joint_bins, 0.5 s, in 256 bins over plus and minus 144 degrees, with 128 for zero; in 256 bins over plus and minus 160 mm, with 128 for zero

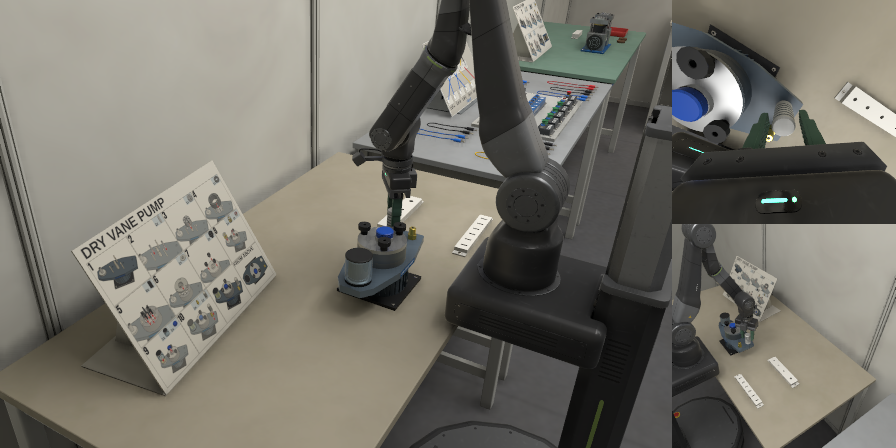R joints -1 30 120 0 30 -34, 373 -59 124, 0 0 -100, 58 -82 0, 43. Torso joints 525. Base. Camera -133 1116 799, 43 -76 -48, -87 -50 1

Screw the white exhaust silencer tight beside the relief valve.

128 128 128 128 128 71 99 128 128 128 128
